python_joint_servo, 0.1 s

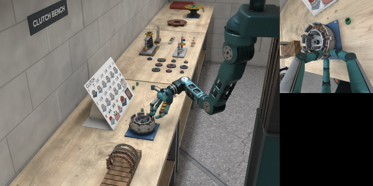R joints 56 14 84 79 -94 97, 451 -196 933, 49 37 -79, -63 -47 -62, 22, tips 0 -19 152, 17 10 153, -17 10 153. Torso joints 760. Base. Camera 304 1362 1905, 13 -87 -47, -99 -13 -2
arm.servo_j([0.976, 0.243, 1.459, 1.370, -1.648, 1.689])
arm.gripper.move(0.022)
arm.move_thumb(0.000, -0.019, 0.152)
arm.move_index(0.017, 0.010, 0.153)
arm.move_middle(-0.017, 0.010, 0.153)
torso.move(0.760)
base.move(0.000, 0.000, 0.000)

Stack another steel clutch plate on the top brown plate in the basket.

arm.servo_j([0.953, 0.180, 1.640, 1.363, -1.633, 1.803])
